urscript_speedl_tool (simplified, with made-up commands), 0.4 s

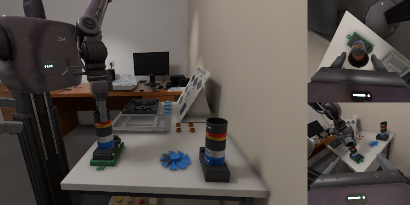R -310 111 349, 65 35 67, 64 22 -74, 110. L -189 195 567, 0 100 0, -41 0 91, 78. Base. Camera 1166, -1 27 96, 100 4 0

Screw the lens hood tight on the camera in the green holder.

right: speedl(in_tool([0.000, 0.000, 0.000, 0.00, 0.00, 0.00]), a=5)
right: rq_move(0)
left: speedl(in_tool([-0.001, 0.001, -0.011, 0.07, -0.01, -0.07]), a=5)
left: rq_move(74)
set_base([0.000, 0.000, 0.000])
